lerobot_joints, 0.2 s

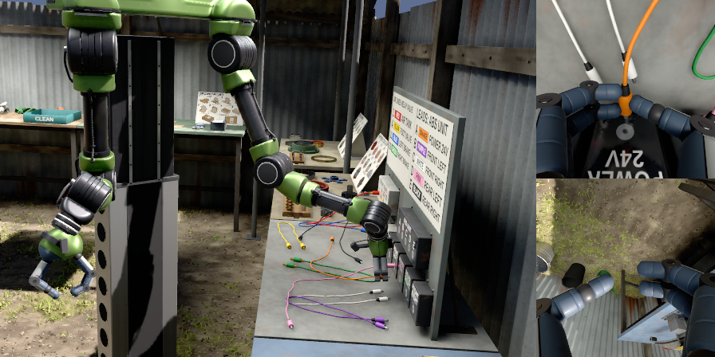R joints 26 -16 124 -34 -83 -104, 370 -418 194, 26 -4 -97, 17 99 0, 24, tips 0 -21 130, 12 20 130, -12 20 130. L joints 26 19 62 -41 -86 -66, 498 515 54, 12 11 -99, -67 75 0, 6, tips 0 12 129, 12 -12 130, -12 -11 130. Torso joints 821. Base. Camera 1520 -829 766, -74 63 -24, 64 77 5
{"right_j1.pos": 26.2, "right_j2.pos": -16.1, "right_j3.pos": 123.7, "right_j4.pos": -34.3, "right_j5.pos": -82.5, "right_j6.pos": -103.9, "right_grip.pos": 19, "right_thumb_x.pos": 0.0, "right_thumb_y.pos": -21.0, "right_thumb_z.pos": 129.6, "right_index_x.pos": 11.5, "right_index_y.pos": 19.9, "right_index_z.pos": 130.5, "right_middle_x.pos": -11.5, "right_middle_y.pos": 20.4, "right_middle_z.pos": 130.5, "left_j1.pos": 26.2, "left_j2.pos": 18.6, "left_j3.pos": 61.8, "left_j4.pos": -41.2, "left_j5.pos": -85.6, "left_j6.pos": -65.7, "left_grip.pos": 5, "left_thumb_x.pos": 0.0, "left_thumb_y.pos": 11.7, "left_thumb_z.pos": 128.8, "left_index_x.pos": 11.5, "left_index_y.pos": -11.8, "left_index_z.pos": 129.5, "left_middle_x.pos": -11.5, "left_middle_y.pos": -10.9, "left_middle_z.pos": 130.2, "t1.pos": 821.1, "forward.pos": 0.0, "left.pos": 0.0, "turn_left.pos": 0.0}

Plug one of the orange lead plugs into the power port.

{"right_j1.pos": 26.3, "right_j2.pos": -16.2, "right_j3.pos": 123.8, "right_j4.pos": -34.3, "right_j5.pos": -82.4, "right_j6.pos": -103.9, "right_grip.pos": 19, "right_thumb_x.pos": 0.0, "right_thumb_y.pos": -21.7, "right_thumb_z.pos": 129.3, "right_index_x.pos": 11.5, "right_index_y.pos": 20.2, "right_index_z.pos": 130.2, "right_middle_x.pos": -11.5, "right_middle_y.pos": 20.3, "right_middle_z.pos": 130.4, "left_j1.pos": 26.8, "left_j2.pos": 20.3, "left_j3.pos": 59.3, "left_j4.pos": -40.6, "left_j5.pos": -85.4, "left_j6.pos": -65.4, "left_grip.pos": 0, "left_thumb_x.pos": 0.0, "left_thumb_y.pos": -2.3, "left_thumb_z.pos": 121.0, "left_index_x.pos": 11.5, "left_index_y.pos": 3.3, "left_index_z.pos": 119.2, "left_middle_x.pos": -11.5, "left_middle_y.pos": 5.0, "left_middle_z.pos": 117.4, "t1.pos": 821.1, "forward.pos": 0.1, "left.pos": 0.1, "turn_left.pos": 0.0}
